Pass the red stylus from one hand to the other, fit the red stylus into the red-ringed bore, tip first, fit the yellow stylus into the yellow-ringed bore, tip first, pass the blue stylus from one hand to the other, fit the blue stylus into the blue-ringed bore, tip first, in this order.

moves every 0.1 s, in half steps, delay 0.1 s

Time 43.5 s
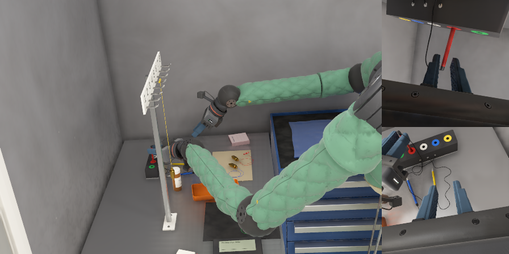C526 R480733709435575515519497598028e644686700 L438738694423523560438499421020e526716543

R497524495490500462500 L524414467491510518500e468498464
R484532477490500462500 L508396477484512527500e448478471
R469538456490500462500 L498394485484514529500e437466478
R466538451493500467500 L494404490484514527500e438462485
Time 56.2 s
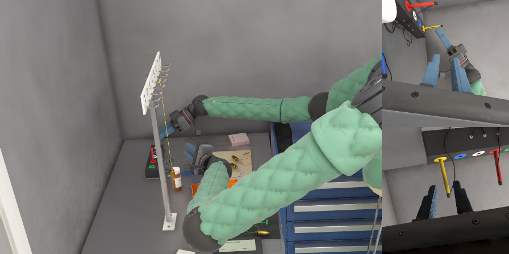C526 R444739724413545480522500403028e604701675 L473733681449500586528406517031e491699512

R533490493505504476500 L518486466520506466500
R515498483505506468500 L516486465520508466500
R506506479504506462500e463462515 L516490465519508468500e511518470
R500504477505506460500 L514488466519506468500
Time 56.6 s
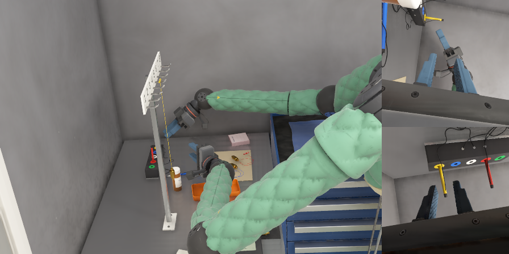C526 R450738722422561485519499402028e612698682 L477730674454501589504400502032e492704502

R503506476506506462500 L514490471517506469500
R509504461506506464500 L513490475513506475500
R516506442505506466500 L509490482511504484500
R522508415505506468500
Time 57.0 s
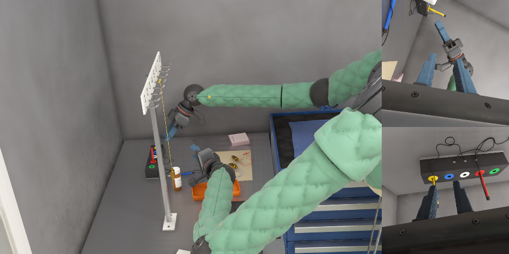C526 R451741715441580491513499401028e607692685 L480729668457500590483402492032e495707494

R525510397504504472500
R526512391504504472500
R524512391503504474500e470512475
R521508404502502478500e468512472
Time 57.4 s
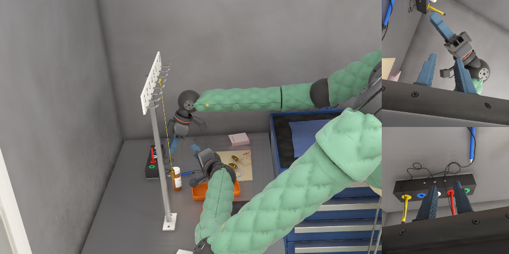C526 R456743694459591496509500400028e606692685 L480729668458499591482402490032e496708493

R518508422501502482500
R510502455501502490500
R505500483501500496500
hold
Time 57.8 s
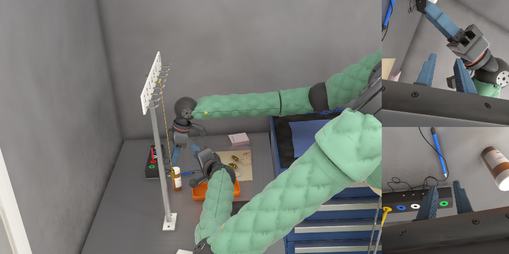C526 R459745681469595498507500400028e604694682 L480729668458499591482402490032e496708493

L502496499
hold
hold
R495526496499500502500
R489556495499500504500 L501496496
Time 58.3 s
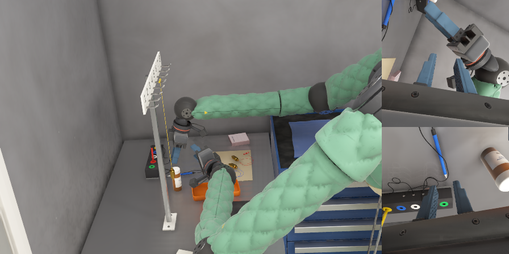C526 R459745681469595498508500400028e604694682 L480729668458499591482402490032e496708493

R491566495
R495550496
R499534498501500502500
R501522496
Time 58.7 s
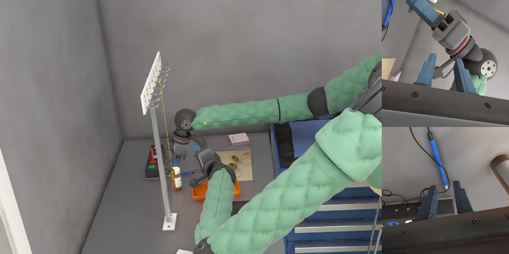C526 R457758681468595497508500400028e602697678 L480729668458499591482402490032e496708493

R503510497
hold
hold
R501496498500500500472
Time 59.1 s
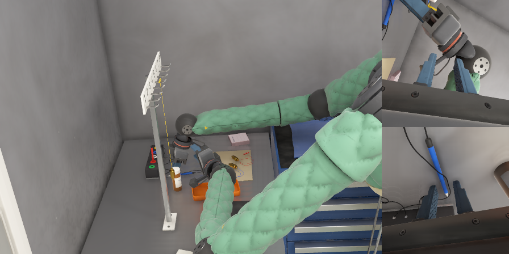C526 R457761681467594497508500400028e603699677 L480729668458499591482402490032e496708493

hold
R501496498
hold
hold
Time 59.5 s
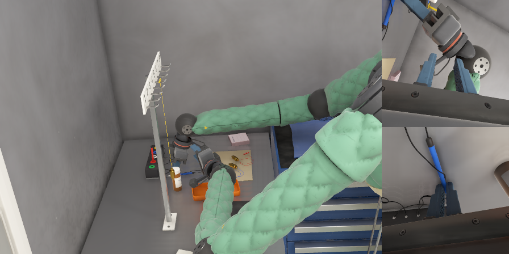C526 R457761681467594497508500400006e602699677 L480729668458499591482402490032e496708493

hold
R501486498
R501468498
R505448497497500495500
R511432497496498484500
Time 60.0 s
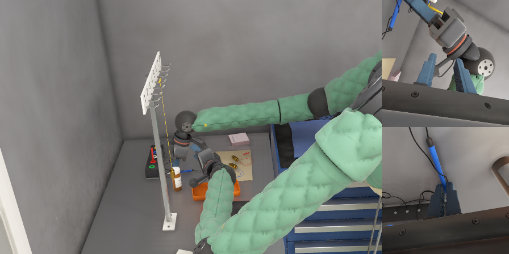C526 R457757681467594497508500400006e603698678 L480729668458499591482402490032e496708493

R513420497492496475500 L501496504501500496500
R515420498491494466500e434452500 L501498517505500491500
R517424499489494466500e431454495 L503500526506502487500
R515430498490494468500 L505500528506502487500
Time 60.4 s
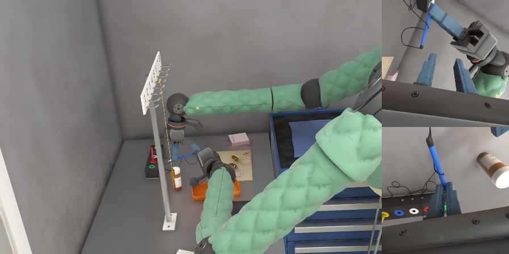C526 R460742681486599491510492401006e597690681 L480729671458499591477403488032e496709495

R513452499494496478500 L501498519505500491500
R505476495 L504496507
R504492495
hold
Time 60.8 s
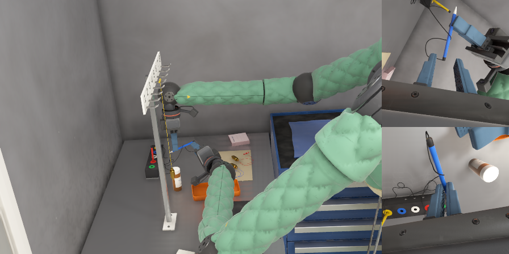C526 R462734681499599487511487401006e590683682 L480730675458499591472405486032e499711499

hold
L501498498
hold
R501500498
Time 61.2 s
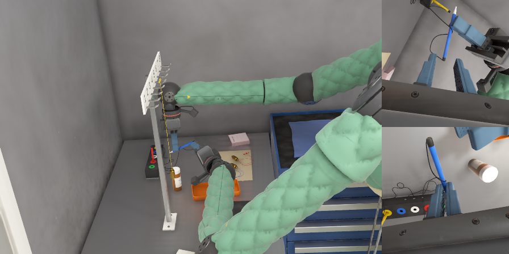C526 R462734681499599487511487401006e590684682 L480730674458499591472405486032e499711499

hold
hold
hold
hold
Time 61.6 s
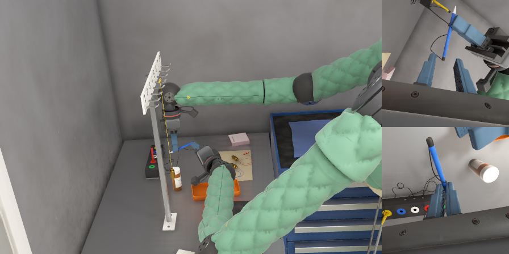C526 R462734681499599487511487401006e590684682 L480730675458499591472405486032e499711499

hold
hold
hold
hold
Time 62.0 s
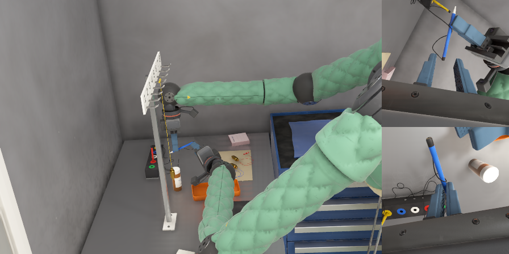C526 R462734681499599487511487401006e590684682 L480730675458499591472405486032e499711499

hold
hold
hold
hold
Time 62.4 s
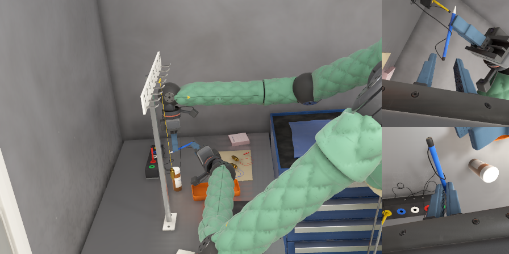C526 R462734681499599487511487401006e590684682 L480730675458499591472405486032e499711499

hold
hold
hold
hold
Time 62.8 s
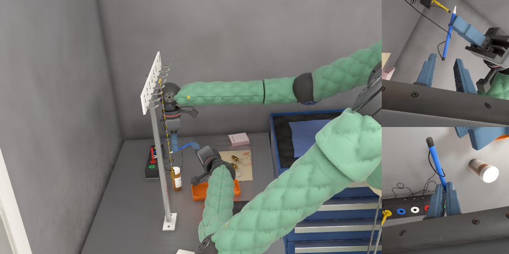C526 R462734681499599487511487401006e590684682 L480730675458499591472405486032e499711499

hold
hold
hold
hold
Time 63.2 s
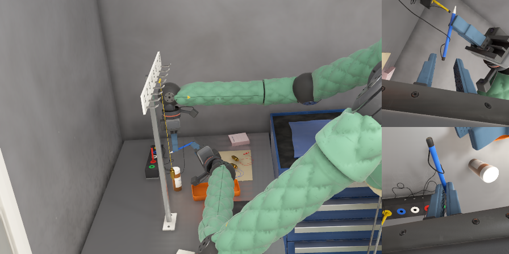C526 R462734681499599487511487401006e590684682 L480730675458499591472405486032e499711499

hold
hold
L494496513498502499500
L486496527
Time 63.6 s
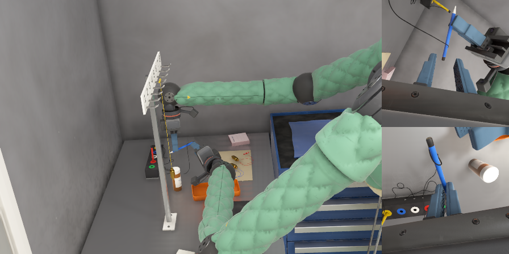C526 R462734681499599487511487401006e590684682 L480730675458499591472405486032e499711499

L480496540498500499500
L482500543e503486557
R501496498 L486496534e501488548
L490494520e505494535
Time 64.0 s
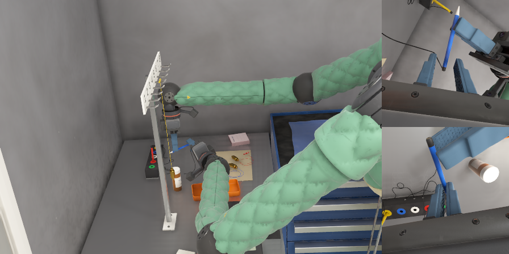C526 R462734681499599487511487401006e590684682 L476730684459501591472405488032e498709507

L496496505e505500520
Le504500514
hold
L501496496499500502468
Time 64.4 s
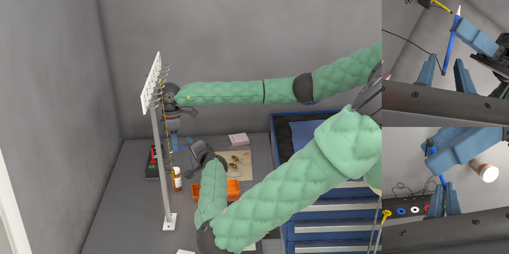C526 R462734681499599487511487401006e590684682 L475730686459501591471405488032e498708510

hold
L501496498500500500500
hold
hold
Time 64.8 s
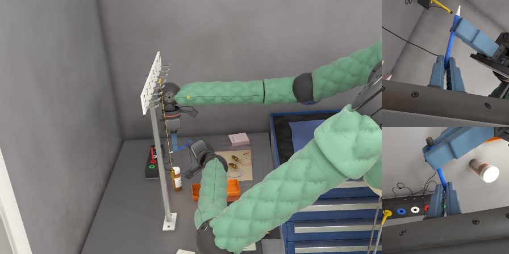C526 R462735681499599487511487401006e590684682 L475730686459501591472405488006e498708510

hold
hold
hold
hold
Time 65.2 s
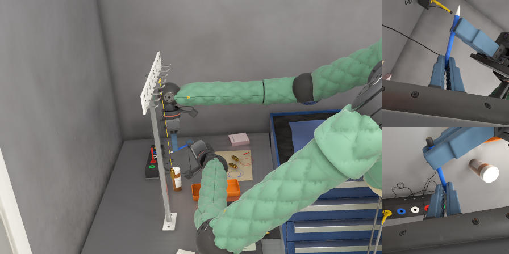C526 R462734681499599487511487401006e590683682 L475730686459501591472405488006e498708510

hold
R503494497
hold
hold
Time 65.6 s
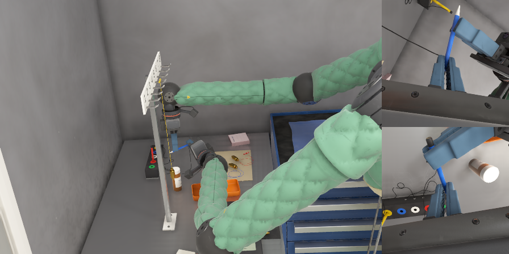C526 R462734681499599487511487401006e590683682 L475730686459501591472405488006e498708510

R501496496
hold
hold
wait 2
R501496496500500500522
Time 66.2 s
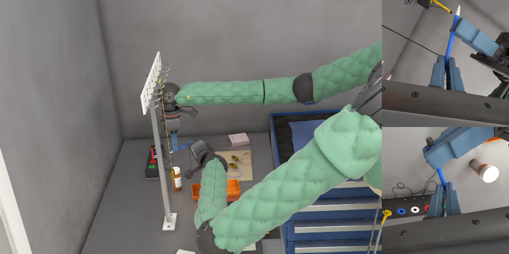C526 R462734681499599487511487401006e590683682 L475730686459501591472405488006e498708510

hold
hold
hold
R502488499
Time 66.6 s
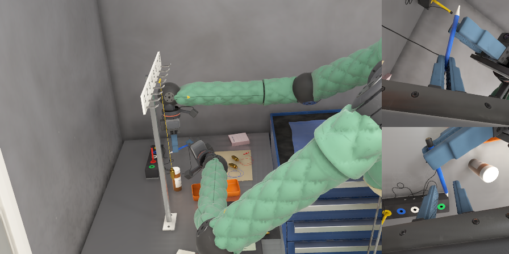C526 R462734681499599487511487401028e590683682 L475730686459501591472405488006e498708510

R501466502
R502446515499504504500 L498494501501500496500
R503446542499510512500 L486488515505496489500
R503454571498516520500 L473480530510490480500
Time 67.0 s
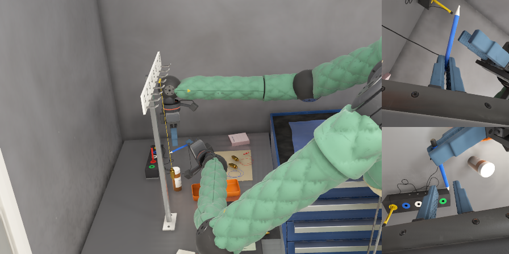C526 R462727684496599487509487401028e591681684 L474730687459501591469406487006e498708511

R501470592497520526500e523500515 L466478540514488473500
R501480602496522530500e526506511 L460476545515486469500
R502484606498522531500e526504511 L459474545515484469500
R502480604498524531500e524502511 L457472544515484467500
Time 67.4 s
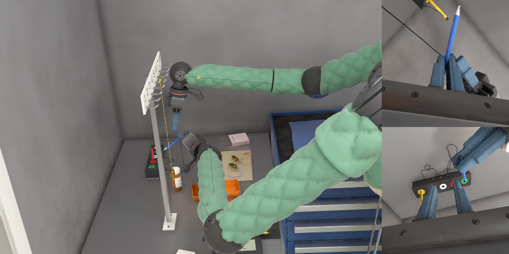C526 R462722705475596486497485401028e600681689 L466726696451502587453416475006e503709521

R502478606497524532500e519504507 L455474543515484467500
R502480598498522531500 L457474544515486467500
R502484582497518524500 L457474544515486467500
R501486554499514518500 L461480537515484467500
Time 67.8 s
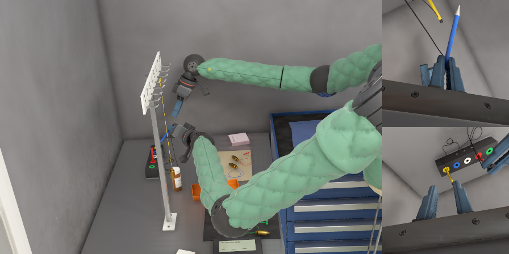C526 R462718728453588490485480403028e608682693 L456721707442505582437433460006e509707534

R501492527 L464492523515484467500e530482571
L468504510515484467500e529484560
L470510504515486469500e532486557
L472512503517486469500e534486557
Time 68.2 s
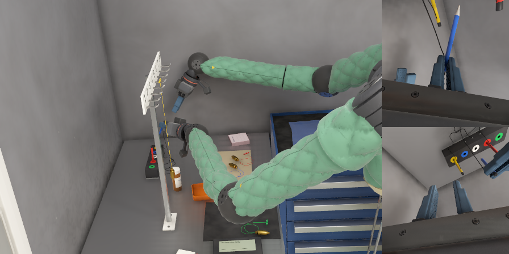C526 R462717734447585492481479404028e610683693 L448721712436511576429455446006e514705546

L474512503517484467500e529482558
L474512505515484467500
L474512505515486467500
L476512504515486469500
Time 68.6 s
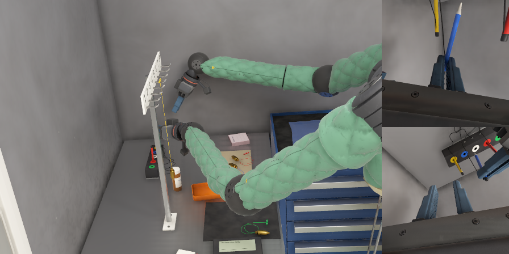C526 R462717734447585492481479404028e611683693 L442725714431519570427481434006e519704553

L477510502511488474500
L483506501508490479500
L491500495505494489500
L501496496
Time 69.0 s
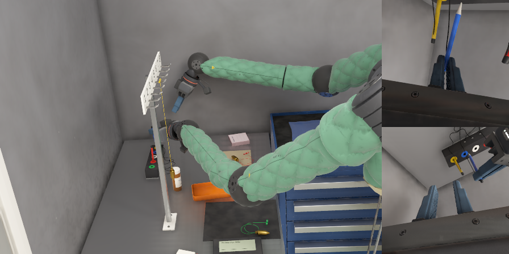C526 R462717734447585492481479404028e610683693 L437728715430526566431500427006e523702559

hold
hold
hold
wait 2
L498494493507500506500
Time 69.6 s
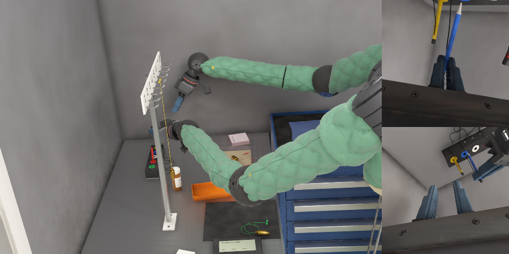C526 R462717734447585492481479404028e610683693 L438729715430526566431500427006e523702560

L498492491515500514500
L503494490516500517500e511488522
L505494491516500517500
L502494492
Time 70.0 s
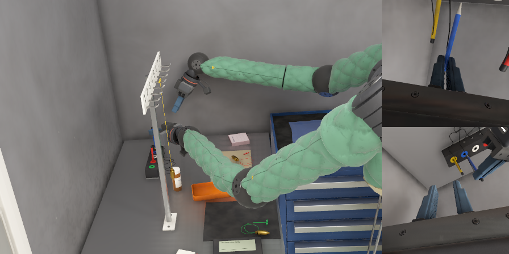C526 R462717734447585492481479404028e610683693 L437728715428513568432500427006e525703560

L504500495503500503500
L504506495
L504512493
L504512493
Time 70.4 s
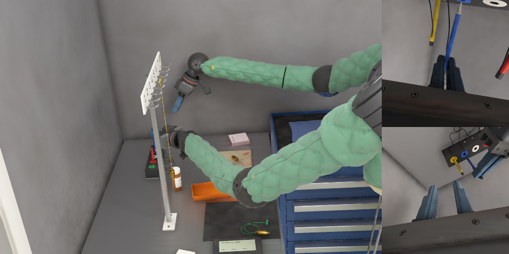C526 R462717734447585492481479404028e610683693 L437731715427509568432500427006e526703560

L504508495
L504502495
hold
hold
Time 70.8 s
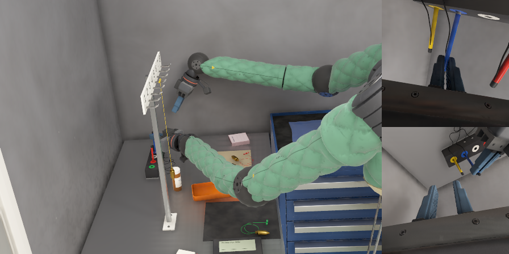C526 R462717733447585492481479404028e610683693 L437733714427509568432500427006e526703561

hold
hold
hold
L504494495
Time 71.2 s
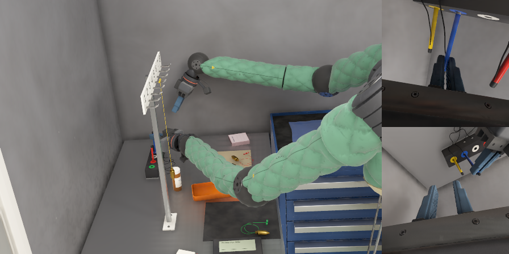C526 R462717733447585492481479404028e610683693 L437733714427509568432500427006e526703561

L504500495
L505506495
L505516495
L505522495
